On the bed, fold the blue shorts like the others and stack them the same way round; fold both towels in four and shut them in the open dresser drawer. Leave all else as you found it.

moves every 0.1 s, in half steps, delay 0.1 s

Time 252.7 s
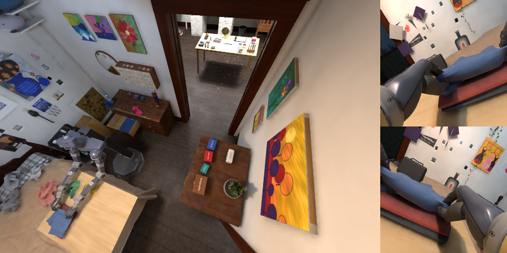C562 R063928206499574433475435429001t521544622i516561626m504558624r488553622l472554609e077916336 L107928190459574447524565572001t518456622i519438626m504442625r487447622l473446609e175915302

R508512517 L510512516498502500500
R506510515498502502500 L508512515498502502500
R504506513 L507506509
R503504509r500499500 L503504507
hold
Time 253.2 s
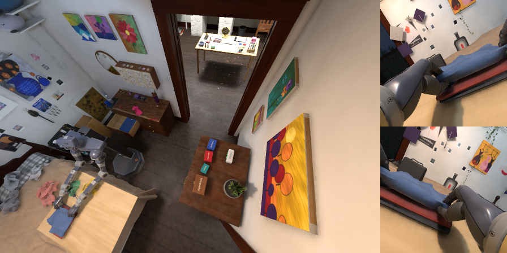C562 R064930209497573431475433430001t521544622i516561626m504558624r488553622l472554609e080919339 L109930193458573446525567570001t518456622i519438626m504442625r487447622l473446609e178917305

hold
hold
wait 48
Ri503476490 L502496500498498500500
R500498500t498523488i503478491m500494497r500501500l500502500 L500496498t501477488i501520492m500509496r501500500l499499500
R500496500t496506497i504488496m500499500r500505500l500506500 L500496500t499493497i501510496m500502498r500495500l499494500
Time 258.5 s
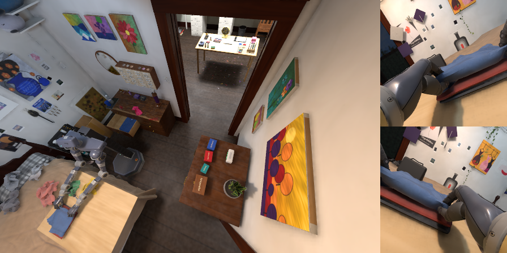C562 R064930209497573431475433430001t520544622i516561626m504558624r488553622l472554609e080919339 L109930192458572445524567570001t518457622i520438626m504442625r487447622l473446609e177917305

R500496500t495492502i505497499m500502501r500508500l500507500 L502496498t497507501i501503498m500498499r500493500l500494500
R500494500t494486502i504503499m500506501r500508499l500507500 L502496500t496514502i500497499m500494500r500492499l500490500
Rt494490501i502502499m500503500r500505500l500505500 L500496500i500499500m500496500l500494500
Rt496487500i501508499m500507500r500508500l500509500 L500496502t497514500i500493500m500492500r500492500l500491500
R502496500t499495500i500503500m500503500r500504500l500505500 L500496502t498509500i500496500m500497500r500495500l500496500
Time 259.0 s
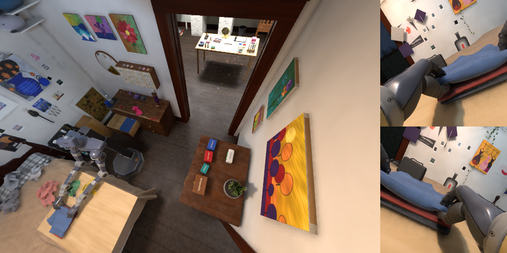C562 R064930208497573432475433430018t514530624i521563625m504563625r487562621l472564609e080919339 L109930192459573445524567570018t515470624i521437625m504437625r487438621l472435609e177917305

R502494502t501494500i500507500m500507500r500507500l500508500 L500496502t499509500i500493500m500494500r500493500l500493500
Rt502498500i500503500m500504500l500504500 L499494504t500502500i500496500
R501494504t501495500i500506500m500507500r500507500l500507500 L501494506t501502500i500494500m500494500r500494500l500493500
R501494506t500497500i500503500m500503500r500504500l500503500 L503494507
R503494509t500494500i500506500m500506500r500506500l500506500 L503492507t501504500i500494500m500494500r500494500l500494500
